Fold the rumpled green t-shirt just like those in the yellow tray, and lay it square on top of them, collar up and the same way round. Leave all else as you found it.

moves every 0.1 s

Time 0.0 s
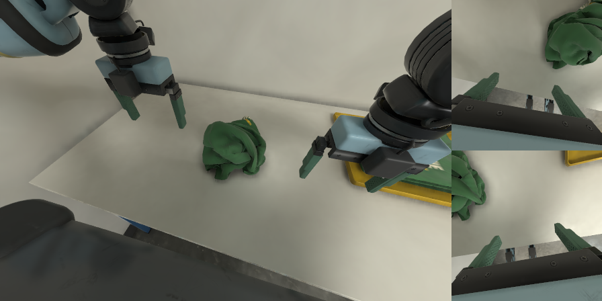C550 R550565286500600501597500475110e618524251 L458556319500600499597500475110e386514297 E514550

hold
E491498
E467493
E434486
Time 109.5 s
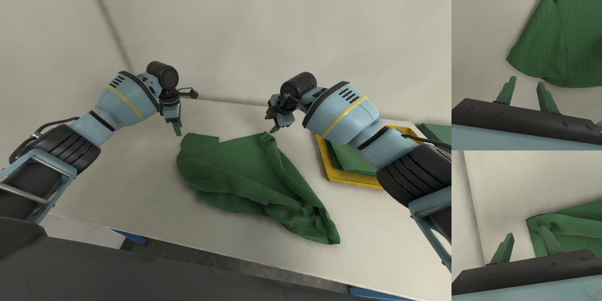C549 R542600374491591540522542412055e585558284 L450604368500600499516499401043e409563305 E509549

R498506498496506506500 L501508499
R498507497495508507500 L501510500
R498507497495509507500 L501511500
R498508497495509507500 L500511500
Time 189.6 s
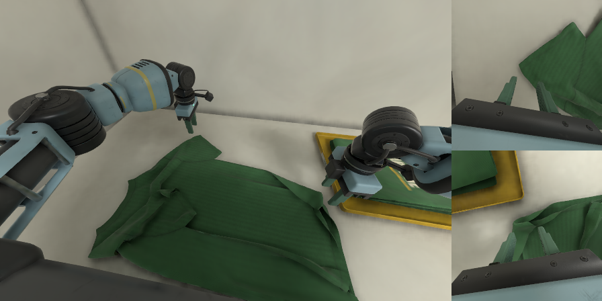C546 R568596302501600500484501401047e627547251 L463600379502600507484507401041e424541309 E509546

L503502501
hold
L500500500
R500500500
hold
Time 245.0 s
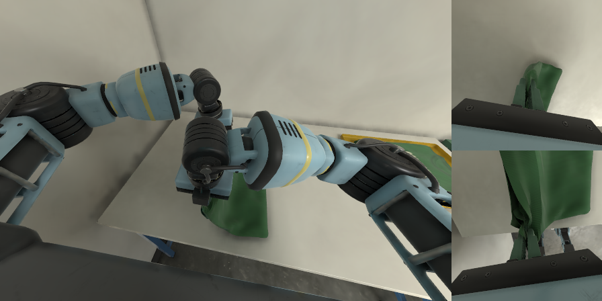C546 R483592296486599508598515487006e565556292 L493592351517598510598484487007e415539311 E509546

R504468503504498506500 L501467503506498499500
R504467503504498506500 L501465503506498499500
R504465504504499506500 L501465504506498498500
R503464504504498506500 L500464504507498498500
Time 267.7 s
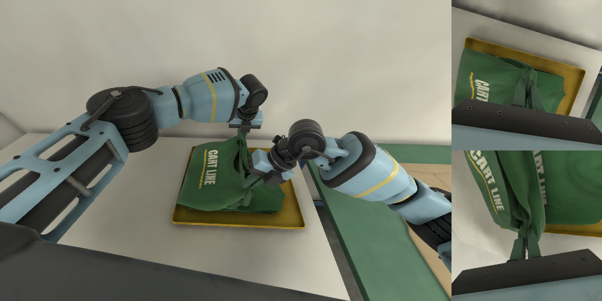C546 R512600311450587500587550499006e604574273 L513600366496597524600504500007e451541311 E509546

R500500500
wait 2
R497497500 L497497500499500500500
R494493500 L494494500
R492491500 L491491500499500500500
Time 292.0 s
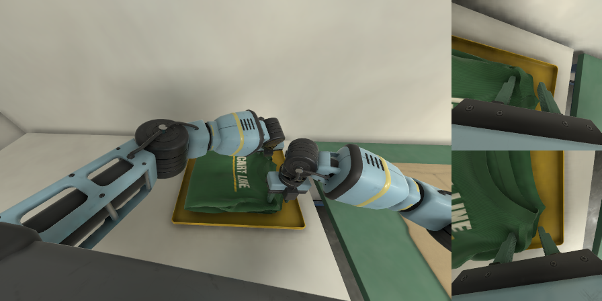C546 R541621310498600500600502499046e609571270 L541621366518587546598483495046e465555306 E509546

hold
hold
hold
hold
R503500500 L503499500500501498500
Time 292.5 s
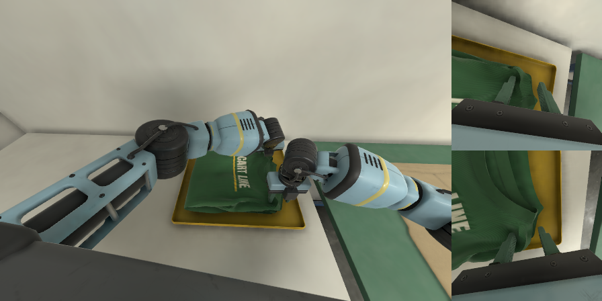C546 R542621310500600500600500499047e608570271 L542621366519587546598481494046e465555306 E509546

R507499500 L507497500500501496500
R511499500 L509497500500501495500
R513498500 L511496500500501494500
R515498500 L512496500500501494500
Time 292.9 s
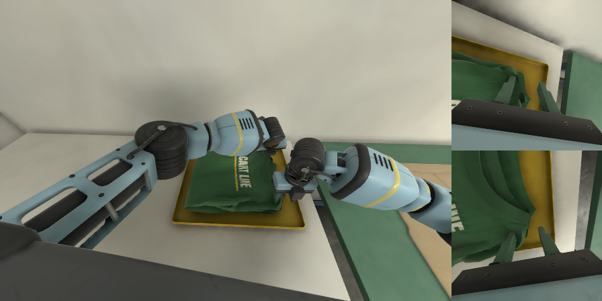C546 R546620310500600500600500499046e611570268 L546619366527585545596473493046e465556306 E509546

R516497500 L513496499501502495500
R515496499 L511496498501502496500e503497500
R513495499 L508494497500501497500
R510492498499500501500 L503492497499500499500
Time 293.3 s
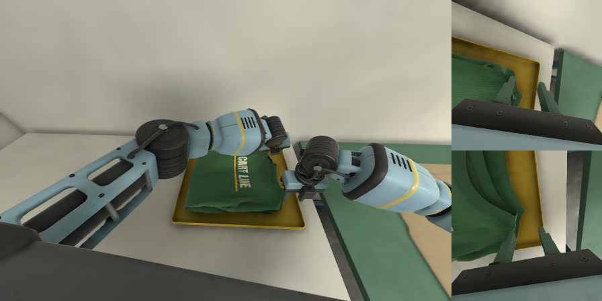C546 R553618310500600500600500499046e615568265 L550617365532583545594469491046e466555306 E509546

R508489497499500502500 L500490497
R507487497500500502500 L499487497499500501500
R506486497500500502500 L499486496
R504485496500500502500 L498485496499500500500
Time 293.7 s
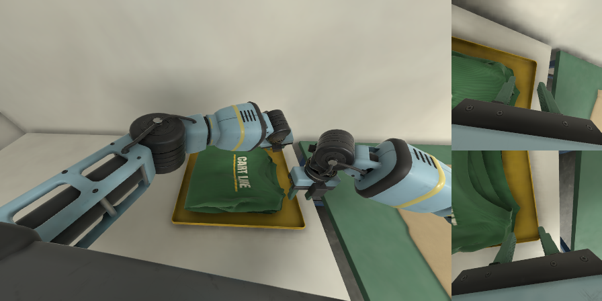C546 R556612308496600500600504499046e619565262 L550611363531584544595469491046e465552306 E509546

R502485496 L497486497499500500500
R501486497500500501500 L497487498499500501500
R500489497 L499489497
R500494498 L500494498
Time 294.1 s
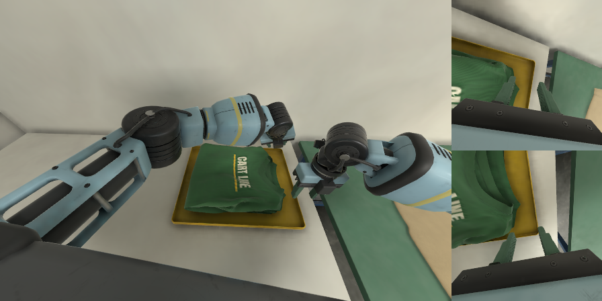C546 R556607307495600500600505499046e621563261 L549606362531585543595470492046e463548308 E509546

R500498500
hold
hold
R501497498 L492494498500500501500
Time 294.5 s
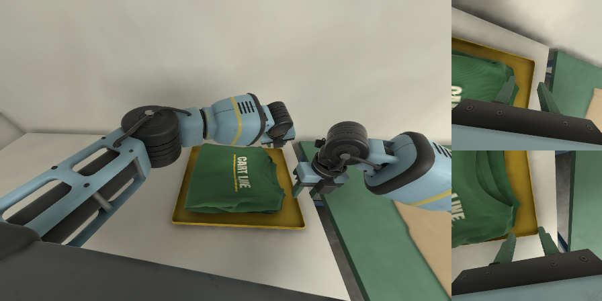C546 R556607307495600500600505499046e621563261 L549606362531585543595470492046e462548307 E509546

R502493496500500501500 L484488496499500502500
R503490495 L478483495499499502500e478484507
R504489495 L475483494499499502500e476482507
R504488495500500501500 L472481493499500503500
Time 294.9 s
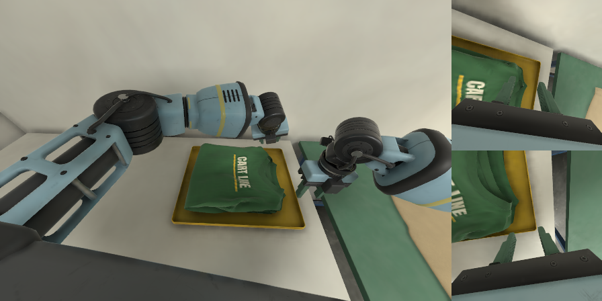C546 R558602305494600500600506499046e622561260 L539598360527586543596473493046e453542311 E509546

R503487494 L469480492498500504500
R504486494500500501500 L466479491498499504500
R504487493 L463480491498499504500
R503488493500500501500 L459484490498499505500e465483500
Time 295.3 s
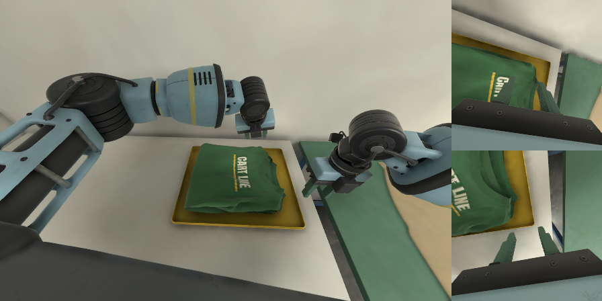C546 R559596302492600500600508499046e625558257 L523589356522589541597478494046e439535312 E509546

R503489494 L457488489497499505500e465486499
R503491494501500501500 L455492488497499504500e461490497
R502491494 L454494488496500504500e460492495
R502491495502501501500 L452495488496500504500e460494493
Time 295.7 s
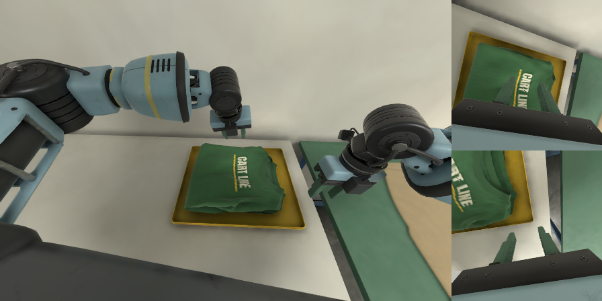C546 R561592299491600502600509499046e627556255 L503585350516591537599484496046e422530311 E509546

R502492495502501501500 L451496487496500504500e457495490
R502491494502500501500 L451496486496499503500e458496488
R502492494 L450496486496499503500e458496485
R502493495502500500500 L450497486496500504500
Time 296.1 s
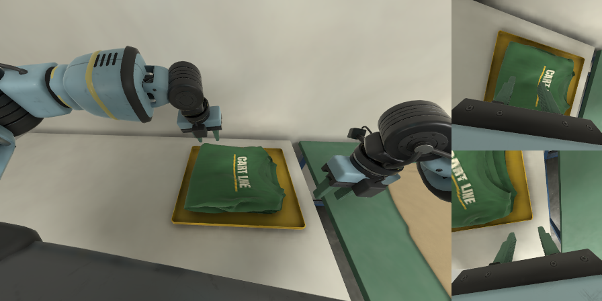C546 R561588297490599505599510499046e629555252 L481583344512594532599489497046e403528306 E509546

R501493496502500500500 L451497486496500504500
R501494496502500501500 L451498486496499504500
R501495496502500501500 L452498487496499503500
R501496496502500501500 L454499487496500503500e466501476
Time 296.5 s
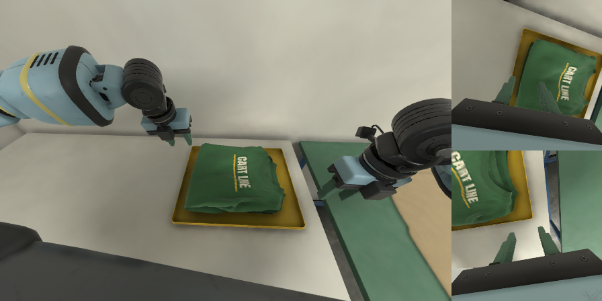C546 R562586295489599509599511499046e630553250 L459582338507596527600493498046e386529297 E509546

R501496497 L456499487497500503500e469500475
R501497497501500500500 L459499488497500503500
R501498498502500500500 L461500489497500503500
R500499499 L464500490497500503500
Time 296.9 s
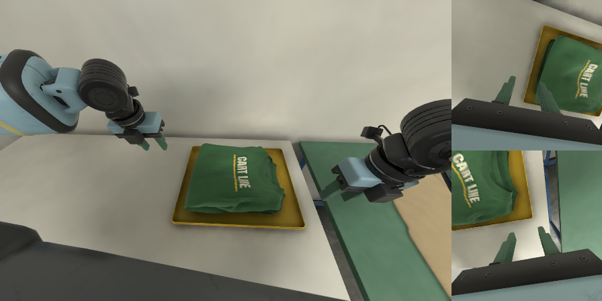C546 R562585294489599511599512500046e631553248 L441582333503597523600497498046e373531286 E509546

R500499498501500501500 L468500491
L473500492498499502500
R500500499501500500500 L478500493498499502500
L487500497
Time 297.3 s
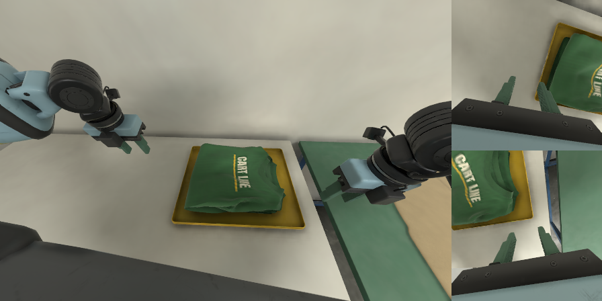C546 R562585293488598512599512500046e632553247 L430582330501598521600500499046e366533278 E509546

L496500499
hold
hold
R503497498500500500540 L495498493500500500540
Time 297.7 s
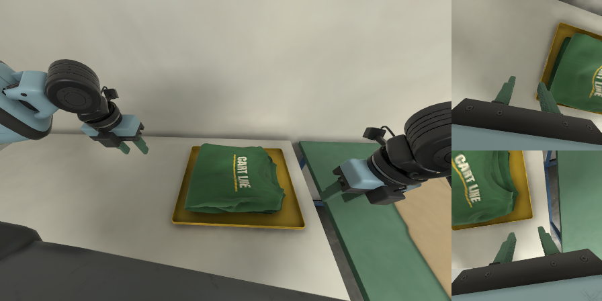C546 R562585293488598512599512500049e632553247 L430582329500598521600500499048e365534277 E509546

R506494496501500500540 L490496485500500500540
R508491494502500499540 L486494478500500500540
R509490493502500499539 L484493474500500500540
R510490493502500499500 L483494472
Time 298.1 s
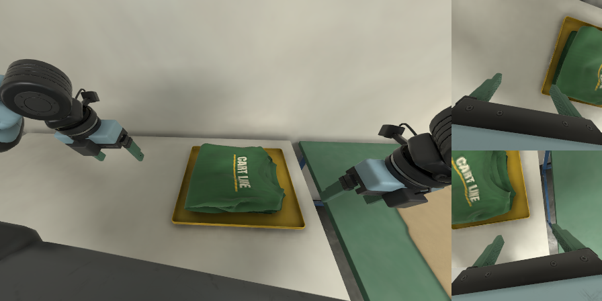C546 R566581291489598515599511500107e634551243 L423580319500598521600500499106e360536268 E509546

R510490493502501499500 L483494473
R508491494502501500500 L485494477
R506493496502500500500 L489496483
R504497498 L494498491
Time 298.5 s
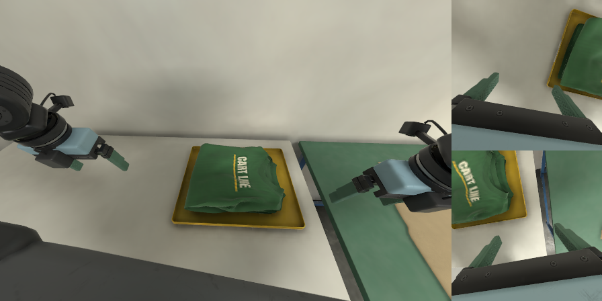C546 R570577288490598518599511500110e636549238 L417577310500598521600500499110e355539258 E509546

hold
L500500500
R500500500
hold
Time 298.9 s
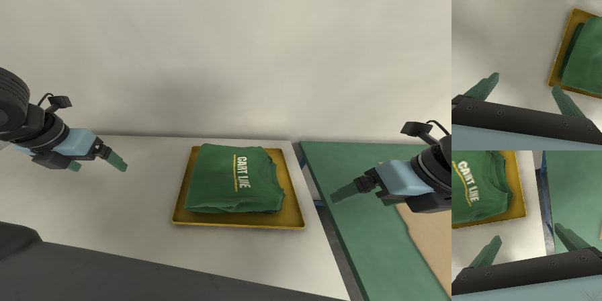C546 R570577288490598518599511500110e636549237 L417577310500598521600500499110e354539257 E509546

hold
hold
hold
hold
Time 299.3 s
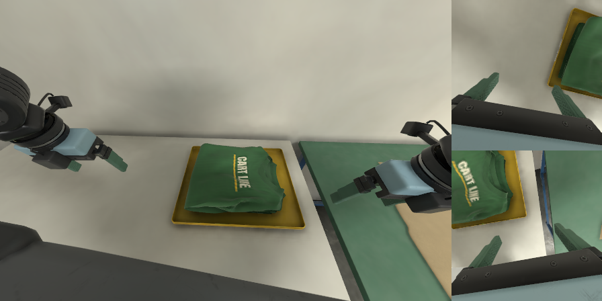C546 R570577288490598518599511500110e636549237 L417577310500598521600500499110e354539257 E509546

hold
hold
hold
hold
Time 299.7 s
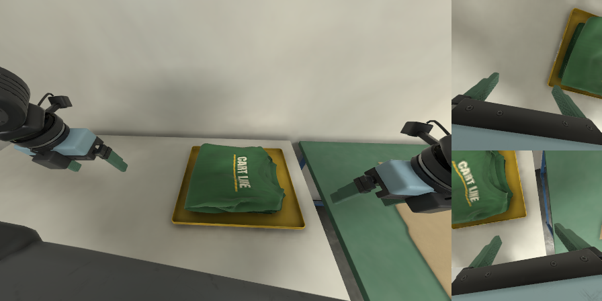C546 R570577288490598518599511500110e636549237 L417577310500598521600500499110e354539257 E509546

done
